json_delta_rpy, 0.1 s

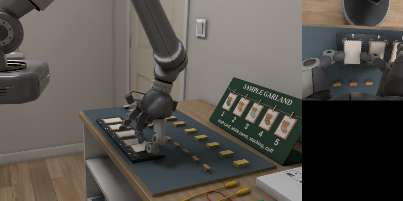R 458 -82 39, -25 0 -97, -26 96 7, 36, tips 0 -31 158, 30 118 163, 0 28 160, -30 120 161. Base. Camera 334 -977 427, 15 95 -26, 99 -15 2

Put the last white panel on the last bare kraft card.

{"arm": {"position": {"x": 1.7, "y": 0.6, "z": -2.8}, "grip": 0.22}}
